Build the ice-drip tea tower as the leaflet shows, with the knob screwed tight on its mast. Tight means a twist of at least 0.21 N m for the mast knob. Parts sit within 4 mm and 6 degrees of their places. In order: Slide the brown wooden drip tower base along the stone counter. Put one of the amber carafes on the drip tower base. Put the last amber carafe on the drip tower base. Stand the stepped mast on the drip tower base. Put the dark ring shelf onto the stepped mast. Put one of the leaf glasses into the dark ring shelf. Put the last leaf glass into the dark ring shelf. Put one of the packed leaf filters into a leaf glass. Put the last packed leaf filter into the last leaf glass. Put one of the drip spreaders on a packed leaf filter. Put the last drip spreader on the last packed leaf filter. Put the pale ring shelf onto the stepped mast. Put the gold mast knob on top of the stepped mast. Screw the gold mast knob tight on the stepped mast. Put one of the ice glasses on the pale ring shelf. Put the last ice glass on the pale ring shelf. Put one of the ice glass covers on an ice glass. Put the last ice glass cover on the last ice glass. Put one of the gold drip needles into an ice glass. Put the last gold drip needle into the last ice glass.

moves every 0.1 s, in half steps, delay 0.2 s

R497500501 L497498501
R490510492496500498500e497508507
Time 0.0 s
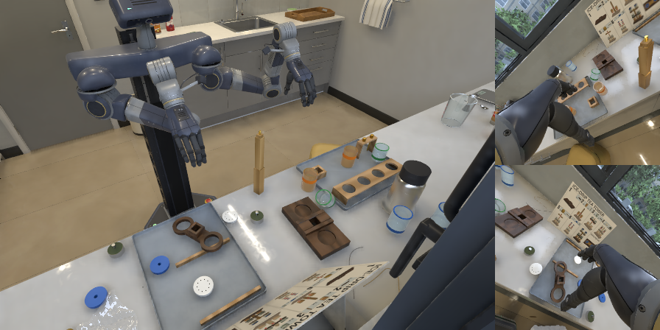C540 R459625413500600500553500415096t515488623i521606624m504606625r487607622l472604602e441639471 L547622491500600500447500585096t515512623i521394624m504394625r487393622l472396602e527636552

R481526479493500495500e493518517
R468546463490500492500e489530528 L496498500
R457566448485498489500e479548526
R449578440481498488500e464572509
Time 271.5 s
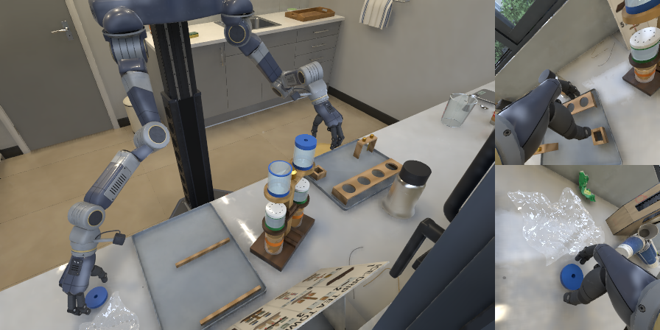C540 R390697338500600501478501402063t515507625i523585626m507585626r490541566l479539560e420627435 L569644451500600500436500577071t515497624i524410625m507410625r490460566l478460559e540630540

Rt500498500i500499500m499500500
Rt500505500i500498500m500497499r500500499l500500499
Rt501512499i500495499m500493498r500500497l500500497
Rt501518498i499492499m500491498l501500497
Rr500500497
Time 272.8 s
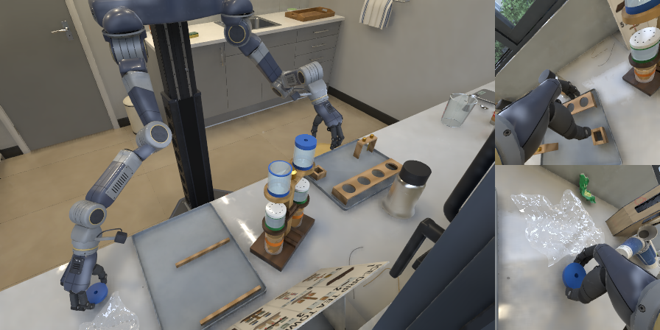C540 R394690340500600500481500402051t515512624i523578625m507579625r490541558l479540553e426628438 L569644451500600500436500577071t515497624i524410625m507410625r490460566l478460559e540630540

R588410528500482500500
R588410528502482501500m500490498r500501499l500501499e545490521
R588412528503480499500e543484516
R588412528503480499500e538482512
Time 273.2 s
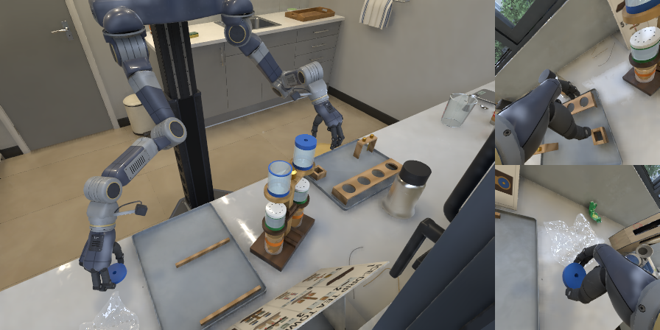C540 R413671345499600499494499400051t515512624i523578625m507578625r490542557l478541551e436629446 L569644451500600500436500577071t515497624i524410625m507410625r490460566l478460559e540630540

R588410528500482500500e537478509
R588410528500482500500
R588408528503480499500
R588410528503482499500
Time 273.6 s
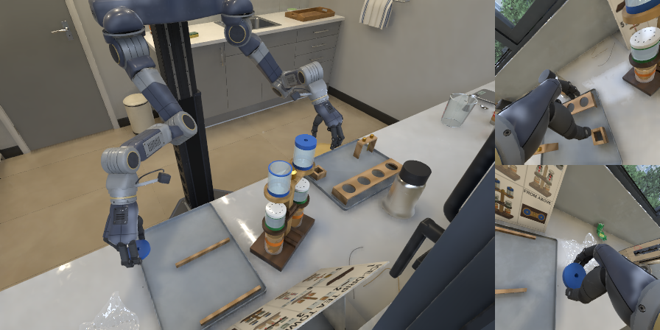C540 R432652351499600499509499400051t515512624i524578625m507578625r490542556l478542551e444625449 L569644451500600500436500577071t515497624i524410625m507410625r490460566l478460559e540629540

R588412528500482500500
R588412528500482500500
R586410527503482499500e542448493
R586410527503480499500e542444493
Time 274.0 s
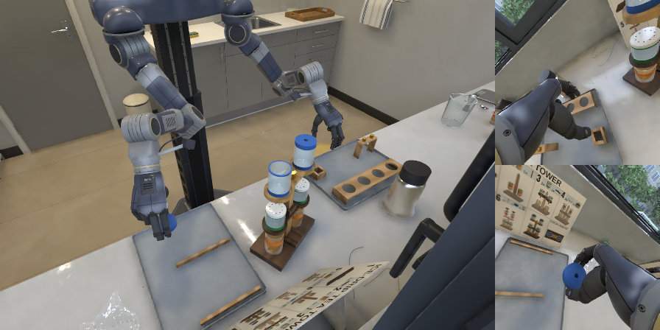C540 R452633357499600499523500403051t515512624i524578625m507578625r490542556l478542551e452617449 L569644451500600500436500577071t515497624i524410625m507410625r490460566l478460559e540630540

R588412528500480500500e537444494
R590416529500482500500e534444497
R595426531501482498500e532444500
R603440534501480498500
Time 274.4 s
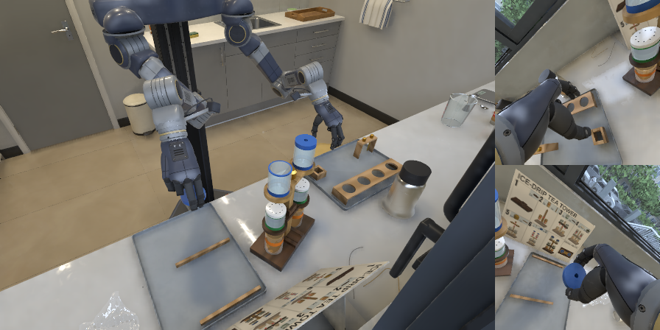C540 R472613362499600500536500407051t515512624i524578625m507578625r490542556l478542551e461605448 L569644451500600500436500577071t515497624i524410625m507410625r490460566l478460559e540630540

R611460535500478500500
R615478537500480500500
R613498536501482498500
R605510533501482498500
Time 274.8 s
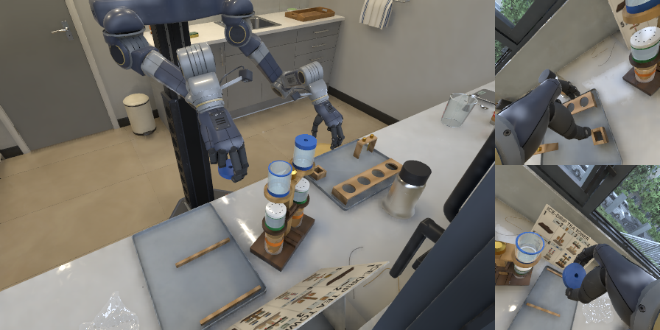C540 R497602369499600501550501414051t515512624i524578625m507579625r490542556l478542551e466596450 L569644451500600500436500577071t515497624i524410625m507410625r490460566l478460559e540630540

R581512525499486497500
R553508518499492497500
R524506510e506490507
hold
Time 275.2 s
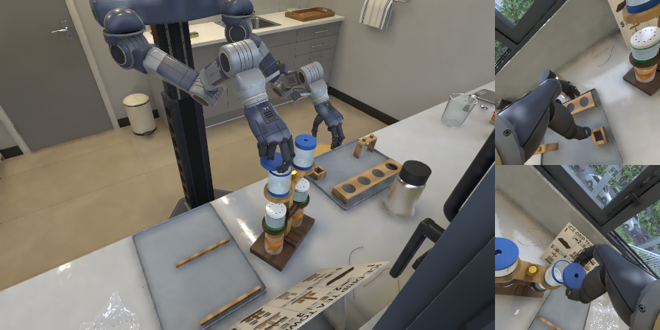C540 R518604375499600501560501420051t515512624i524578625m507579625r490542556l478542551e469592452 L569644451500600500436500577071t515497624i524410625m507410625r490460566l478460559e540630540

hold
hold
hold
hold
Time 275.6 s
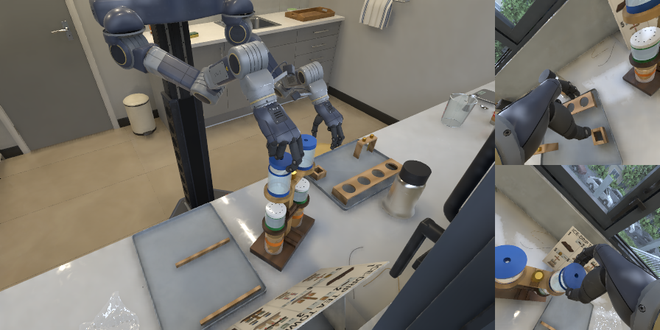C540 R520605376499600501560501420051t515512624i524578625m507579625r490542556l478542551e469592453 L569644451500600500436500577071t515497624i524410625m507410625r490460566l478460559e540630540

R496498500
hold
hold
R496498500
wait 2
R496510500499498502500
R496522500498498504500
R496524500
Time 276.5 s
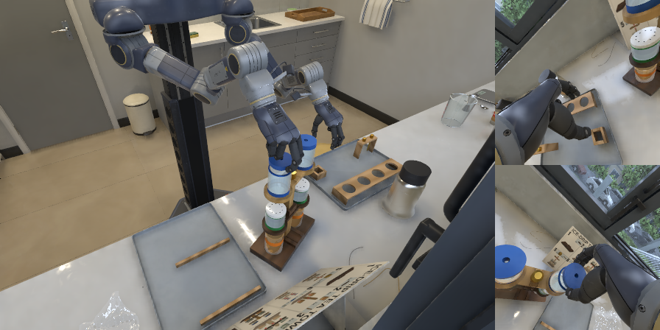C540 R520605376499600501560501420051t515512624i524578625m507579625r490542556l478542551e469592453 L569644451500600500436500577071t515497624i524410625m507410625r490460566l478460559e540630540

R497520501
R497510501
hold
R496502500
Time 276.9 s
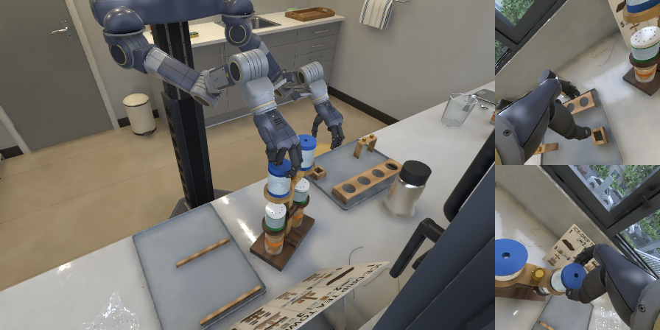C540 R520610375498600500561501421051t515512624i523578625m507578625r490542556l478542551e468595453 L569644451500600500436500577071t515497624i524410625m507410625r490460566l478460559e540630540

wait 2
Lt500502500i499497500m499505499
Lt500506500i496492500m498525490
Lt501512499i494488499m498539473
Lt501513499i494489499m500535458
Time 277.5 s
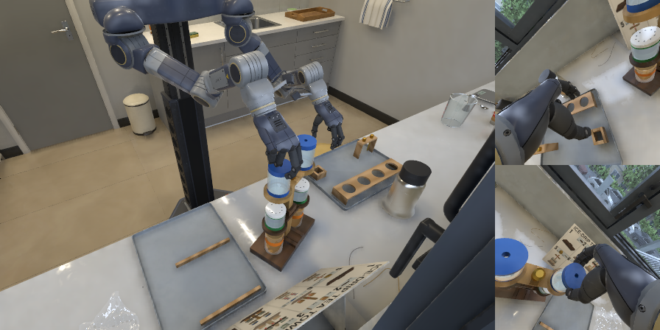C540 R520610375498600500561501421051t515512624i523578625m507578625r490542556l478542551e468595453 L569644451500600500436500577072t515498624i523408626m506414624r490460566l478460559e540630540

Li496493499m498519465
Lt500504499m501506482
Li498499500m501502493
Lm501501496
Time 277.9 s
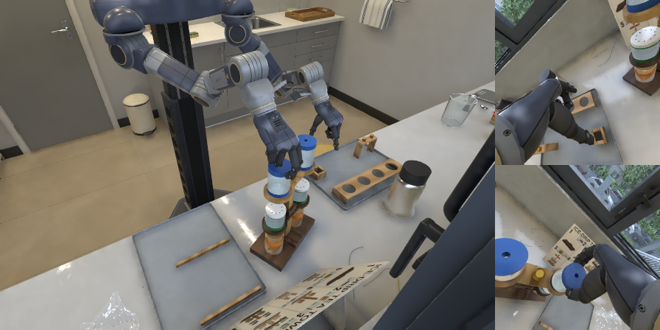C540 R520610375498600500561501421051t515512624i523578625m507578625r490542556l478542551e468595453 L569644451500600500436500577072t515512623i517394624m505456580r490460566l478460559e540630540

hold
hold
hold
hold
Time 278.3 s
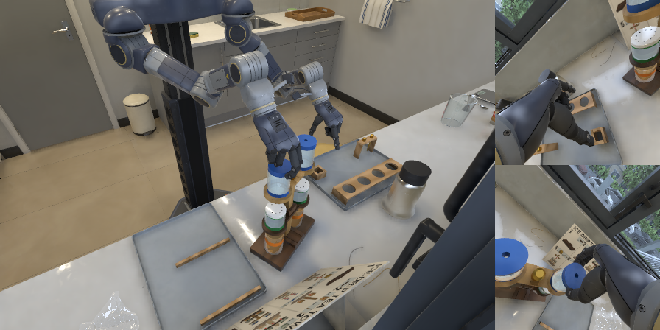C540 R520610375498600500561501421051t515512624i523578625m507578625r490542556l478542551e468595453 L569644451500600500436500577072t515512623i515394624m506457575r490460566l478460559e540630540

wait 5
Rt501512499i500495500m500494499 L517504516501494498500t500489502i500512502
Rt500503500i500499500m500498500 L540512534501488498500t500483502i500518502
Rt500499500i500501500m500501500 L565518553500484500500t500484501i500515501
Rt500498500i500502500m500502500 L581522566500478500500t500489500i500511500e493502532
R497500501t500497500i500504500m500504500 L589526572500476500500t499489500i499511500e496500531
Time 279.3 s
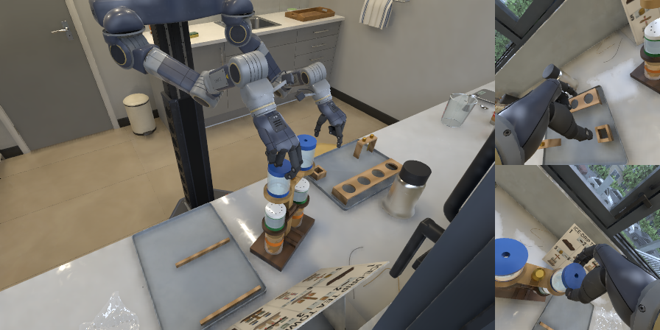C540 R520610375498600500561501421054t515510624i524579625m507579625r490542556l478542551e468595453 L578647458500600500431500572048t516497625i516411626m506457575r490460566l478460559e539631544

R497494501t500495500i500506500m500506500r500500501l500500501 L592526575500474500500t500486500i500511500e498498525
R496470500t500492500i500509500m500509500r500500503l500499504 L592526575500474500500t500489500i500511500e501496520
R488448497t500495500r500499503l500499503 L592524575501474498500t500492500i500506500e506492518
R455452488t500498500r500498506l501498505 L592524575501474498500t500498500i500504500e510488513
